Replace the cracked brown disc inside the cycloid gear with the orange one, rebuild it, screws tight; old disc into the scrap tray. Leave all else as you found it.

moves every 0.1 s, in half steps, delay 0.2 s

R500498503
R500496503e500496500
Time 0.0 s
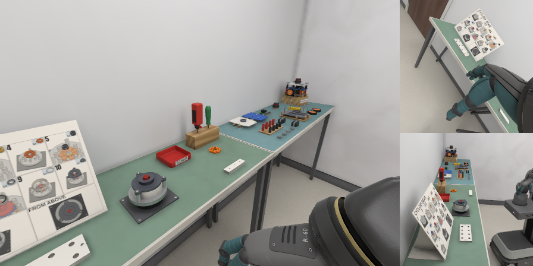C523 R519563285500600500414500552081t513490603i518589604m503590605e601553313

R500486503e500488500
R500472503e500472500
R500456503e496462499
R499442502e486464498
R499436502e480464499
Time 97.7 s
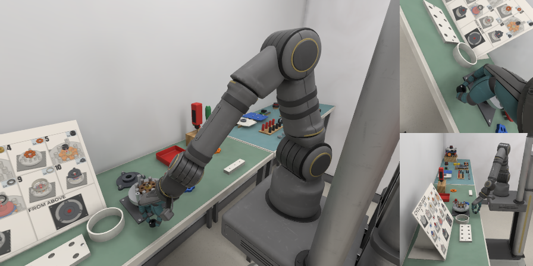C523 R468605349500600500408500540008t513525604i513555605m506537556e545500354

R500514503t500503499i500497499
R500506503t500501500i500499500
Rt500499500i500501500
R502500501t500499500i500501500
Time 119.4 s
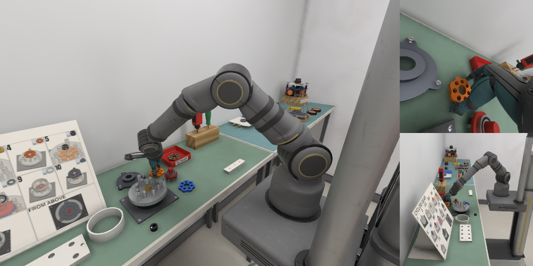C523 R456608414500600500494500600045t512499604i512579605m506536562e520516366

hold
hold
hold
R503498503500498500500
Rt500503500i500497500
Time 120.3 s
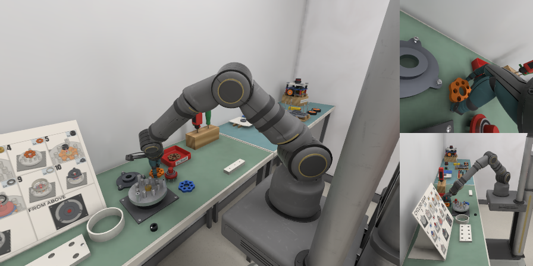C523 R456608415500600500492500600037t512505604i512573605m506536562e521515366

Rt500501500i500499500
Rt501503500i501496500
Rt501507500i501491500m500500498
R502496501t501511500i501488500m500500497
R502482501
R501462498497504500500t500513499i500488499m500500497
R502432486497516500500
R502410467500528500500m500500497
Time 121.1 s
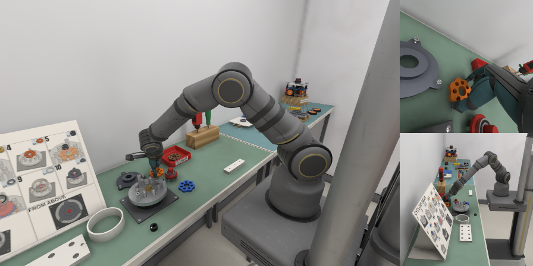C523 R456607415500600500492500600035t513506604i513571605m506537559e522514366

R502402439500536500500
R502408415500540500500
R506430392498540499500t501512500i502488499m500500498
R507454377498538499500
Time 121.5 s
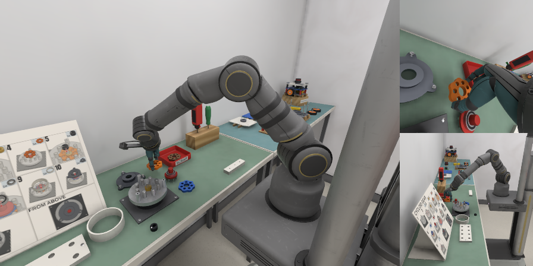C523 R456594410500600500504500600035t512506604i512571605m506537556e525511364

R510484374500534497500
R512506381501530498500i501489499m500501498
R510522411501522498500
R508528444500514500500
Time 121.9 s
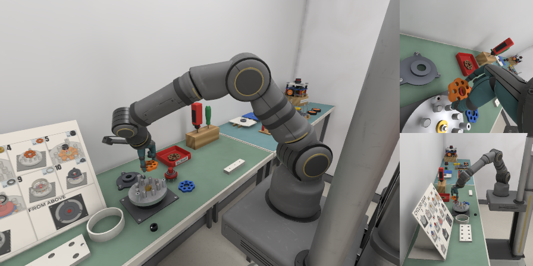C523 R457585388500600500528501596035t513506605i513570605m506537554e526511356

R504522474
hold
hold
hold
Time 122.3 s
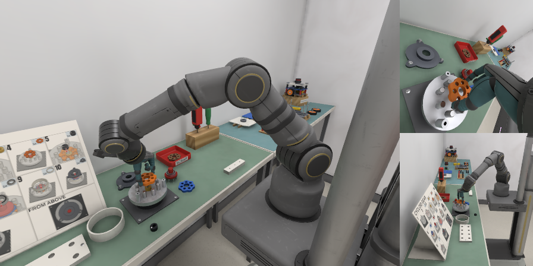C523 R458589378500600500536500593036t513506605i513571605m506538553e524512353

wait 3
R503498503
hold
hold
R500498503
hold
